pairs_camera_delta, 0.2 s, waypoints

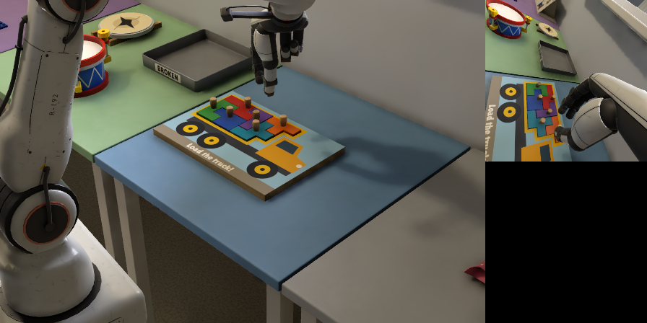R 51 -167 1520, 2 82 57, -12 -56 82, 28, tips 22 42 177, 34 91 178, 9 91 178, -14 57 94, -30 55 84. Base. Camera 870, -2 -83 -56

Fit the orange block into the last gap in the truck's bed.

done
